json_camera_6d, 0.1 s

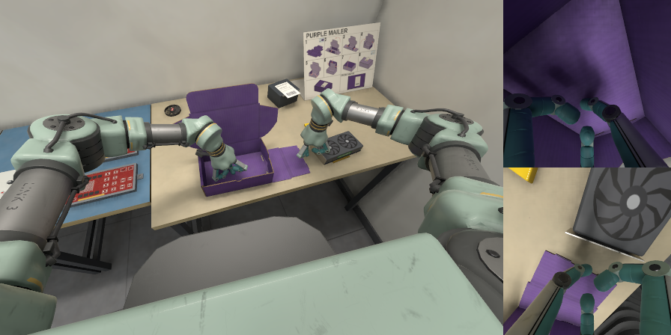R 227 -55 769, 0 57 82, 24 80 -55, 10, tips 0 0 147, 17 9 108, -16 10 108. L -73 16 732, 25 48 84, -23 -81 53, 12, tips 0 -4 145, 16 -10 109, -17 -9 108. Base. Head -13 55. Camera 628, 0 -57 -82
{"right": {"position": [0.227, -0.055, 0.769], "rotation": [0.971, -0.197, 0.136, 0.240, 0.800, -0.550], "gripper": 0.010, "thumb": [0.000, 0.000, 0.147], "index": [0.017, 0.009, 0.108], "middle": [-0.016, 0.010, 0.108]}, "left": {"position": [-0.073, 0.016, 0.732], "rotation": [-0.941, 0.327, 0.088, -0.232, -0.812, 0.535], "gripper": 0.012, "thumb": [0.000, -0.004, 0.145], "index": [0.016, -0.010, 0.109], "middle": [-0.017, -0.009, 0.108]}, "base": [0.000, 0.000, 0.000], "head": [-0.221, 0.964]}

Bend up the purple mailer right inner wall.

{"right": {"position": [0.225, -0.050, 0.777], "rotation": [0.973, -0.189, 0.132, 0.231, 0.801, -0.552], "gripper": 0.010, "thumb": [0.000, 0.000, 0.147], "index": [0.016, 0.009, 0.108], "middle": [-0.016, 0.009, 0.108]}, "left": {"position": [-0.073, 0.023, 0.735], "rotation": [-0.941, 0.330, 0.081, -0.236, -0.807, 0.542], "gripper": 0.012, "thumb": [0.000, 0.004, 0.150], "index": [0.016, -0.009, 0.109], "middle": [-0.017, -0.010, 0.108]}, "base": [0.000, 0.000, 0.000], "head": [-0.219, 0.963]}
